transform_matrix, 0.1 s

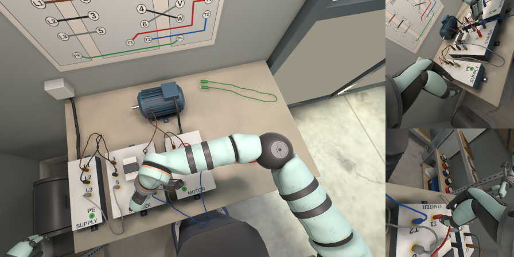R 351 213 135, 12 12 -99, -68 73 1, 13, tips 13 21 104, 13 57 105, 5 36 62. L 300 480 177, 1 0 -100, -88 48 0, 10, tips 13 -23 104, 13 -55 106, 6 -37 62. Base. Camera 331 86 781, 30 -14 -94, -27 -96 6
right matrix: -0.721 -0.683 0.120 0.351 -0.671 0.731 0.124 0.213 -0.172 0.009 -0.985 0.135; gripper: 0.013; thumb: 0.013 0.021 0.104; index: 0.013 0.057 0.105; middle: 0.005 0.036 0.062
left matrix: -0.483 -0.876 0.005 0.300 -0.876 0.483 0.001 0.480 -0.003 -0.004 -1.000 0.177; gripper: 0.010; thumb: 0.013 -0.023 0.104; index: 0.013 -0.055 0.106; middle: 0.006 -0.037 0.062
base: 0.000 0.000 0.000

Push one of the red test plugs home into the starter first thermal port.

right matrix: -0.731 -0.682 0.023 0.365 -0.682 0.731 0.022 0.218 -0.032 0.001 -0.999 0.137; thumb: 0.013 0.022 0.104
left matrix: -0.483 -0.876 0.005 0.300 -0.876 0.483 0.000 0.480 -0.002 -0.004 -1.000 0.177; index: 0.013 -0.055 0.105
